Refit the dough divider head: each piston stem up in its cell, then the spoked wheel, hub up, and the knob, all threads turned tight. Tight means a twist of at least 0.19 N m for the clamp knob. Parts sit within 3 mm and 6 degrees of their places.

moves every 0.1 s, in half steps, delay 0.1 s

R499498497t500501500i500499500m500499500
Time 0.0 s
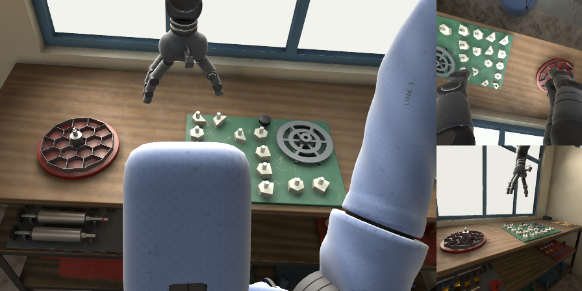C548 R492657442500600501401500484152t500408677i515590678m485590678e591550397

R499506497t500509500i500491500m500491500
R499520497t500512500i500488500m500488500
R499546497t500511500i500489500m500489500
R499572497t500509499i500490499m500490499
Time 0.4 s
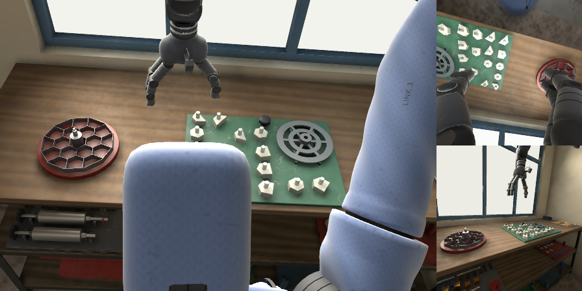C548 R492662442500600500401500484137t500419677i515579679m485579679e591552399

R499592497t500507500i500489500m500489500e500546538
R497604497t500506500i500489500m500489500e498552539
R497604495t500506500i500489500m500489500e497554541
R499596497t500507500i500489500m500489500e498556539
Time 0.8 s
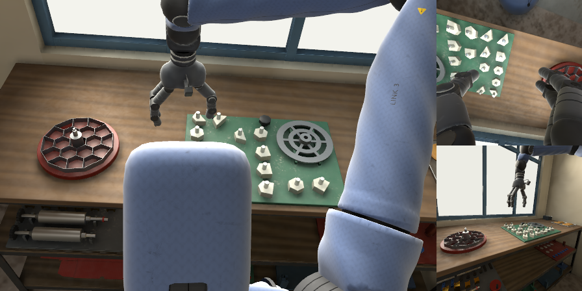C548 R492683442501600500401501484116t500428677i515566678m485566678e590562407

R499576497t500507500i500489500m500489500e498546531
R499552496t500508500i500489500m500489500
R499524496t500508500i500488500m500488500
R499508497t500509500i500488500m500488500
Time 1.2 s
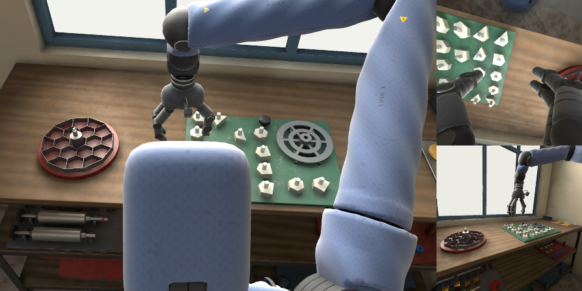C548 R492695442500600500401500484094t500437677i515553678m485553678e590569412

Rt500509500i500488500m500488500
Rt500509500i500488500m500488500
Rt500509500i500488500m500488500
Rt500510500i500488500m500488500
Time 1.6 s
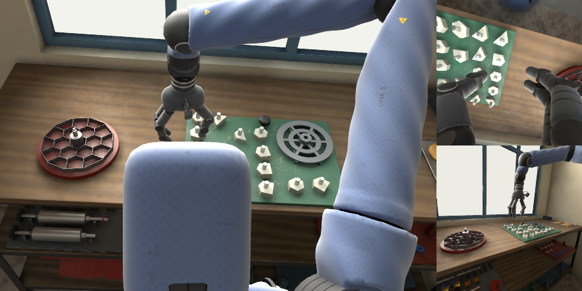C548 R492696442500600500401500484070t500447677i515539678m485539678e590569412

R497496497t500511500i500487500m500487500
R497494495t500512500i500489500m500489500
Rt500512500i500494500m500494500
R497496497t500513500i500496500m500496500
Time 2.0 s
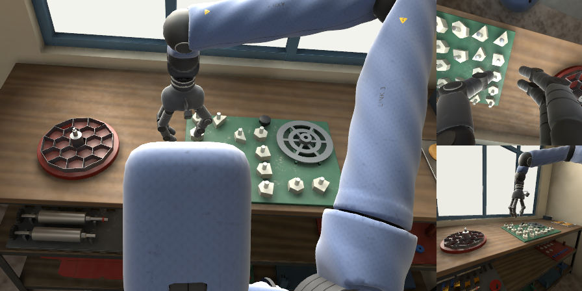C548 R492695442500600500401500484043t500461677i515526678m485526678e590569412

Rt500513500
Rt500504499i500496499m500496499
Rt500502500i500499500m500499500
Rt500504499i500498499m500498499 B500501500
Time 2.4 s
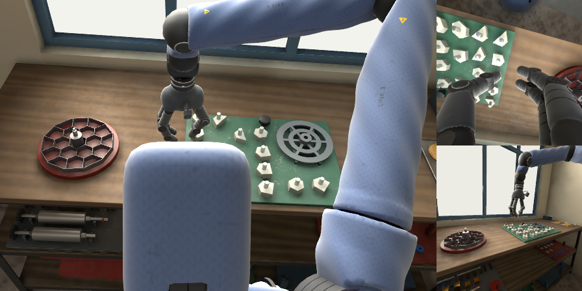C548 R491695442500600500401500484031t500470677i515523678m485523678e590569412

Rt500504500i500501500m500501500 B500507497
B499517492
B498528486
B498539482
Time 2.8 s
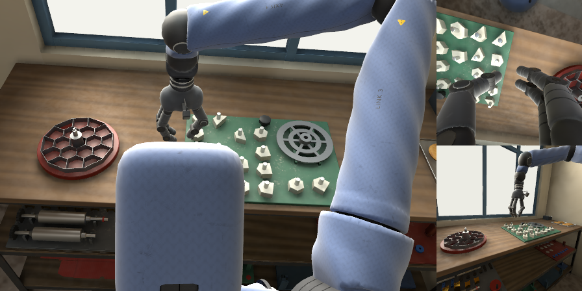C548 R489695441500600500401500486028t500474677i515524678m485524678e586569408

B498549478
B498557474
B497563471
B497567468
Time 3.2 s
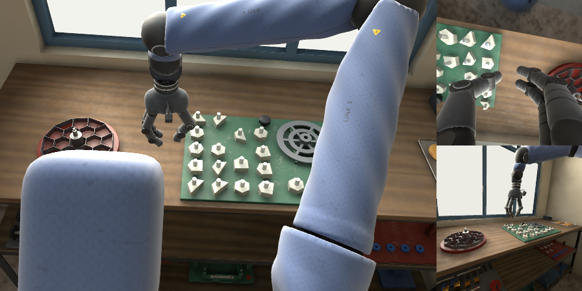C548 R479695437500600500400500493028t500474677i515524678m485524678e573569398

B497569468
B498569468
B498567470
B497562472
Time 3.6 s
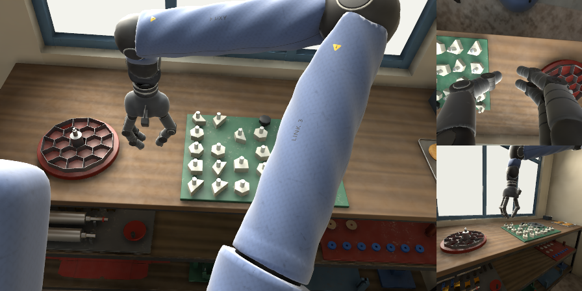C548 R466695434500600500400500503028t500474677i515524678m485524678e557569386

B497555475
B498547478
B498537483
B498525488
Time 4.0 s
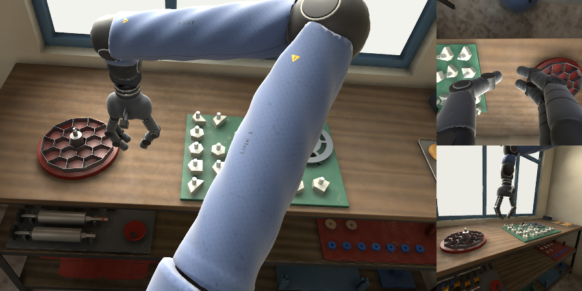C548 R458695432500600500400500509028t500474677i515524678m485524678e546569378

B499514494
hold
hold
hold
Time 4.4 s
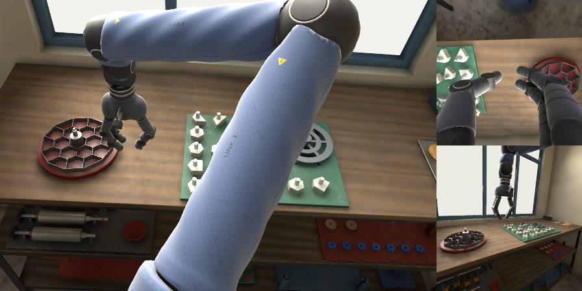C548 R456695431500600500401500510028t500474677i515524678m485524678e543569376

hold
R499496497
R523500499500504500500
R553502498500508500500
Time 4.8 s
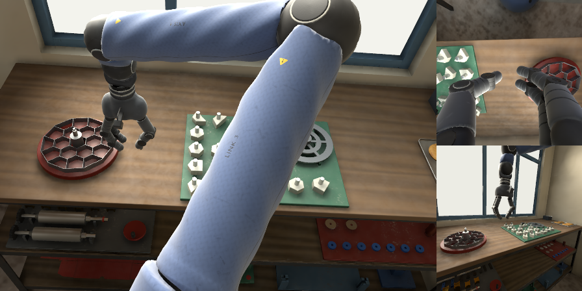C548 R458695431500600500401500511028t500474677i515524678m485524678e545570376

R587504496501512503500e573516462
R613504496501516503500e590520449
R627506497501518503500e597526441
R629508497499520502500e594528438
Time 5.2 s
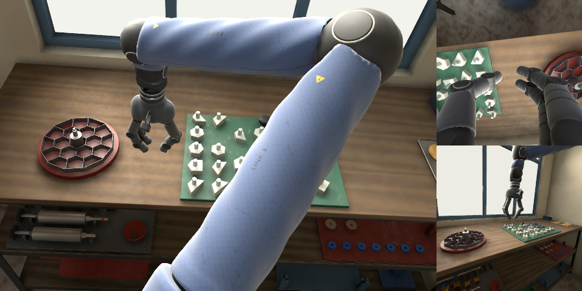C548 R480697431498600501402498521028t500474677i515524678m485524678e562573365

R631508498499522502500e590530434
R631506498501524503500e586532433
R631506498501524503500e583534430
R632506496501524503500e574534431
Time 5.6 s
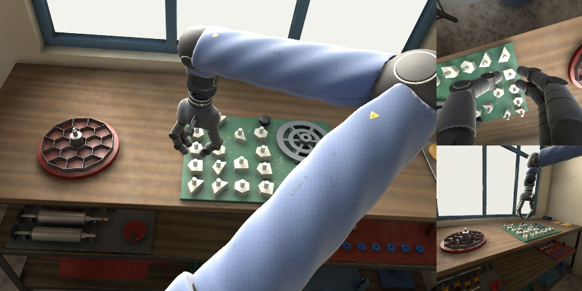C548 R508699431495600502407495537028t500474677i515524678m485524678e581579350

R630506495502524501500e568536433
R631504498502524501500e563536434
R631506498502524501500e556538436
R631506498502524501500e551538439
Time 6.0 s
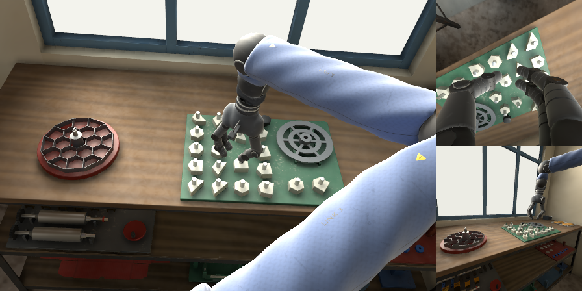C548 R536701431493600504415492553028t500474677i515524678m485524678e595587335

R631508498502524501500e546538441
R630508500502524501500e544542447
R628516499502522501500e547564452
R623528497503520499500e541564458
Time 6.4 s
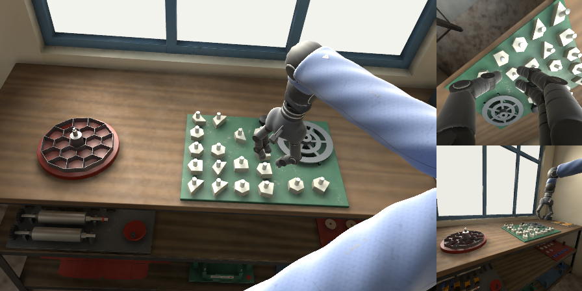C548 R564703430492599506426490566028t500474677i515524678m485524678e605596323

R604546498503518499500e529554469
R576556499503516499500
R542556499503512499500e514544496
R517546499e513546500
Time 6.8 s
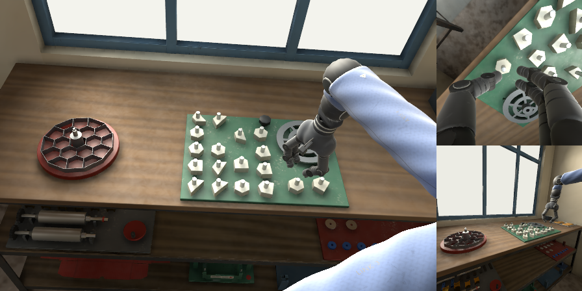C548 R582715430492599508434489574028t500474677i515524678m485524678e610606318

R503524499501502498500e508532502
R499506497501502498500
hold
hold
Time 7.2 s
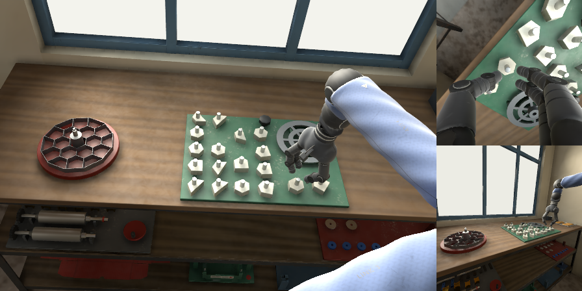C548 R582718430493599508435489575028t500474677i515524678m485524678e611610318

hold
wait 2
R496496501
hold
R496496499
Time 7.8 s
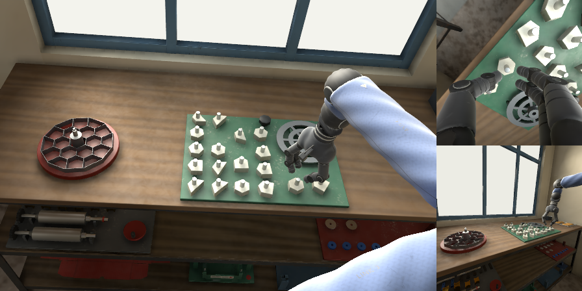C548 R582718430493599508435489575028t500474677i515524678m485524678e610610319

hold
hold
R501510496t500505500i500495500m500495500
R503524497
R503532497502500501500t500505500
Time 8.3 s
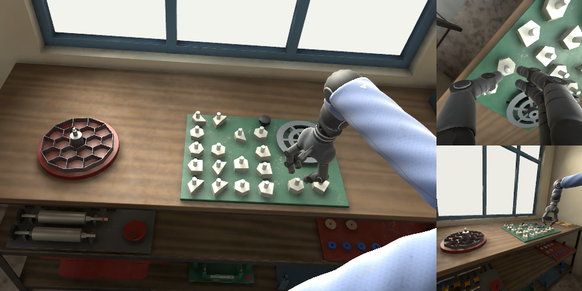C548 R582721430493599508435489575022t500477677i515521678m485521678e611611319

R501528496t500505500i500495500m500495500
R501518496t500505500i500495500m500495500e506528500
R499508497t500505500e506530500
Rt500505500i500495500m500495500
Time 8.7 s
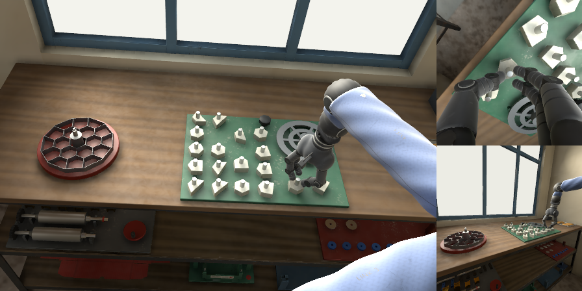C548 R583726430492599509435488575011t500483677i515516678m485516678e612616318

Rt500505500i500495500m500495500
R498496499t500505500i500501500
Rt500500499i500501500m500495500
Rt500499499m500495500
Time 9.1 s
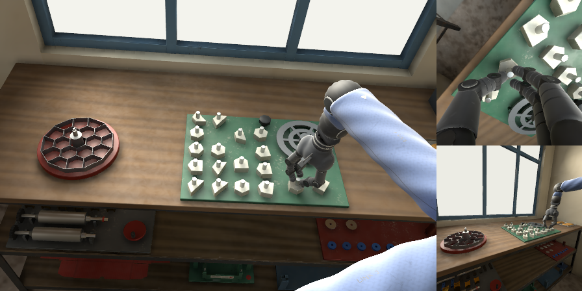C548 R583726430492599509435488575005t500486677i515516679m485511678e612616318

Rt500502499i500498499m500500499
Rt500506499i500496499m500499499
Rt500509498i500494498m500498499
Rt500509497i500492497m500496498
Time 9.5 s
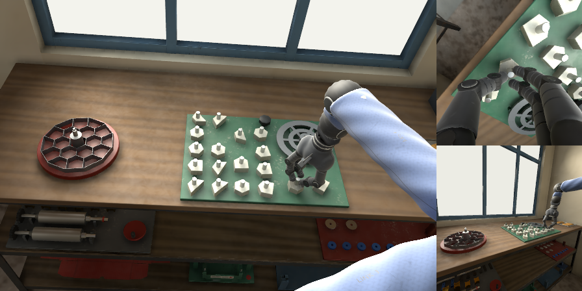C548 R583726430492599509435488575003t500487676i515516679m485509677e612616318

R497492497
R497472497t500505498m500498499
R492446499t500503499i500493498m500502501
R467424506t500502499i500494498
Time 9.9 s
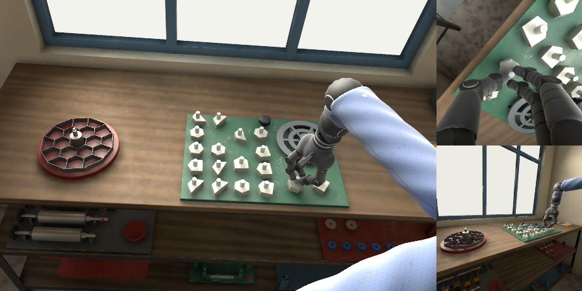C548 R583721430492599509435488575000t500488676i515516678m485506676e612615317

R433418512e481458527
R399434520498498499500t500504498i500493498e470448547
R377460524t500505498m500499500e463456562
R366482526t500506498e460470571
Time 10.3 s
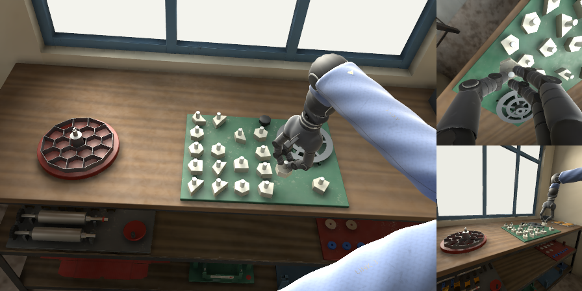C548 R564709434493599509434489574002t500488676i515516679m485508677e607605325

R363492528t500507497i500492497m500498499e460480573
R363496528i500491497m500498499e457484576
R364496526e452486577
R361496527e447486580
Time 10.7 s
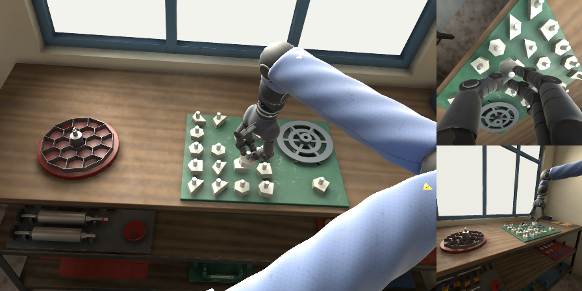C548 R536708440493599509434489574000t500489676i515516679m485506676e597600341

R363496528e440488582
R363496528e439490579
R364498526e433492579
R363496528e426492581
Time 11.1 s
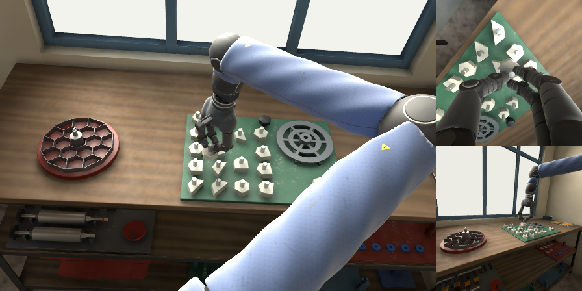C548 R508708446493599509434489574000t500489676i515516679m485506676e583596359

R363496528e422496580
R365496528e419498577
R366496526500498500500e413498575
R363496528e407500573
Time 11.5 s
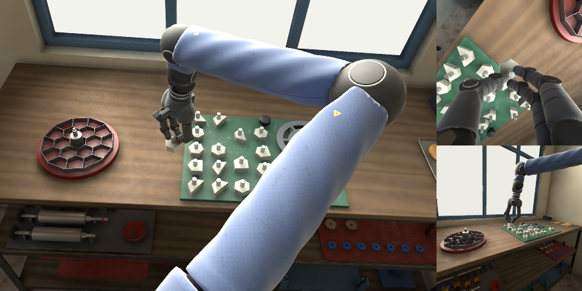C548 R480708453493599508434489574000t500489676i515516679m485506676e564594376

R361496527e404502570
R363496528e401504565
R363498528e399506560
R363498528e394508556
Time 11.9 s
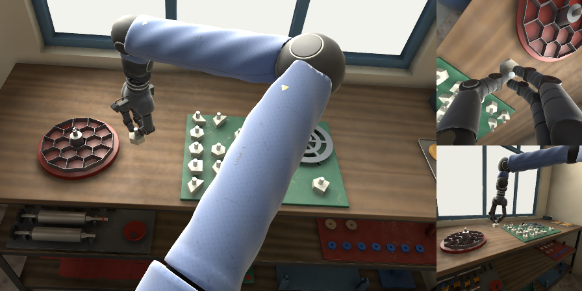C548 R451708459493599508433490574000t500489676i515516679m485506676e542594390

R366498526e393510552
R377506524502498501500e399514545
R395514521e413520537
R431524513e443524526
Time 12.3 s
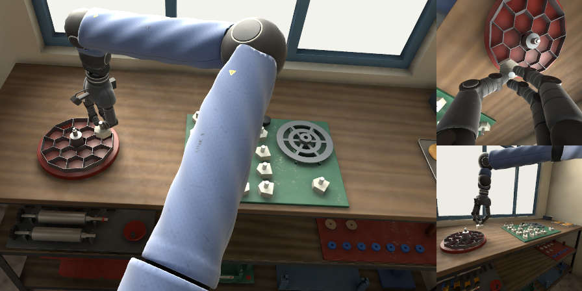C548 R425710464493599508433489573000t500489676i515516679m485506676e520596400

R467530506e474528517
R492522499e498522508
Re501510503
hold
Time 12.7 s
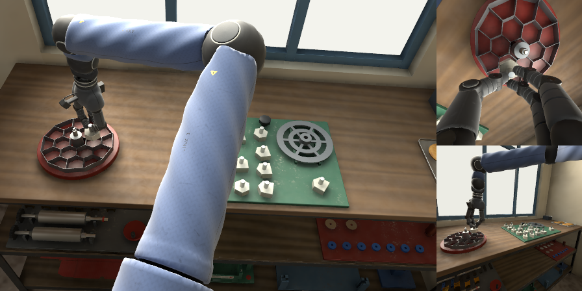C548 R421715465493599508433489573000t500489676i515516679m485506676e517599402

R496496499
R496500499
R497504497501504503500
R499506496503506505500
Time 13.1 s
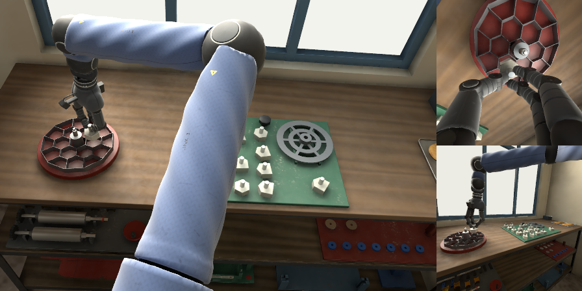C548 R421715465492599509434488574000t500489676i515516679m485506676e517599402

R500506494503506505500
R498508493503506505500
R497510495501506504500
R497510497
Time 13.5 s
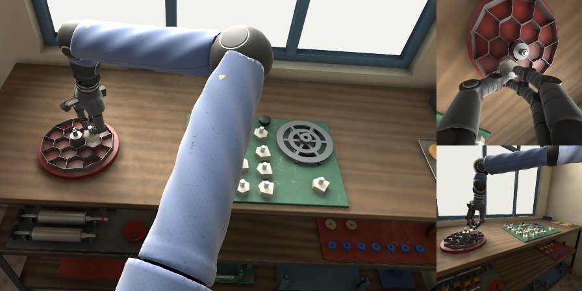C548 R421717464489599511437485576000t500489676i515516679m485506676e521602402

R496510499
R499510497
R499508497
R499508497
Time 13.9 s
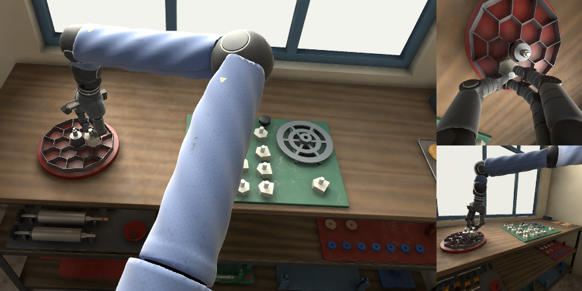C548 R421720464489599511438485577000t500489676i515516679m485506676e521604402

R498508499
R498510499
R498510499
R497510497
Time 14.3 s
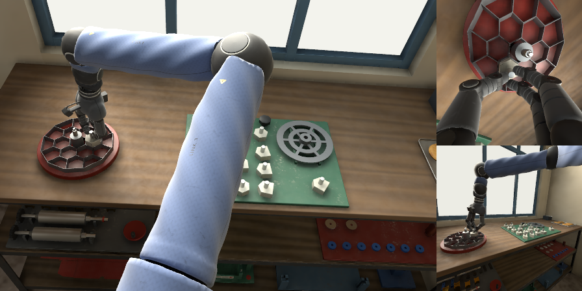C548 R421722465489599511438485577000t500489676i515516679m485506676e521606403

R497508497
R499508497
R498508499
R498504499t500506498i500490496
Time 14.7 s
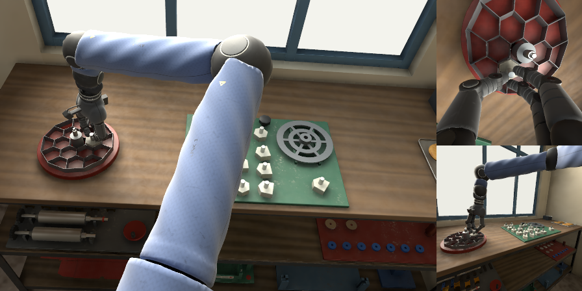C548 R421725464489599511438485577000t500489676i515516679m485506676e521607403

R499496497
R498498499
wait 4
Rt500505498i500492497
R496498499t500502499i500497499
Rt500499500i500501500m500501500
Rt500498500i500502500m500502500
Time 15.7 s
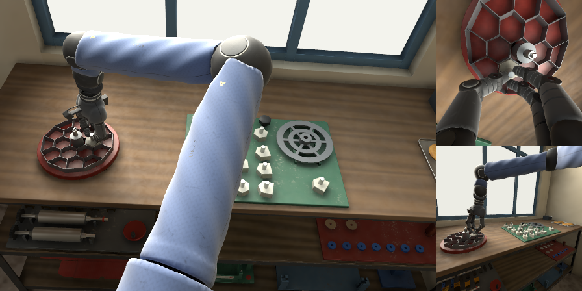C548 R421725465489599511438485577002t500487677i515517679m485506676e521607403

Rt500497500i500503500m500504500
Rt500496500i500504500m500505500
Rt500488500i500509500m500513502
Rt500488500i500507500m500514502
Rt500491500i500504500m500512502
